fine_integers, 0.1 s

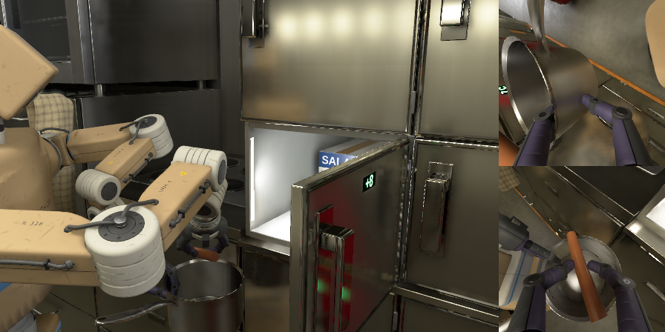R 434 4 876, -2 65 -76, 100 2 0, 18, tips 0 -18 146, 0 16 146. L 355 36 763, 56 -20 -80, -76 27 -60, 0, tips 0 7 144, 0 -9 145. Camera 408 -877 1275, 14 96 -23, 99 -15 -1
43449,411,87599,-17916,-18304,-6530,1788,0,-1834,14571,0,1614,14586,35456,3559,76339,-15504,21921,-7287,0,0,661,14415,0,-868,14500

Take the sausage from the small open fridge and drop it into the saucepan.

43384,399,87367,-17918,-18250,-6568,298,0,-964,14270,0,549,14203,35479,3515,76511,-15461,21840,-7454,0,0,-1677,12954,0,2518,12274
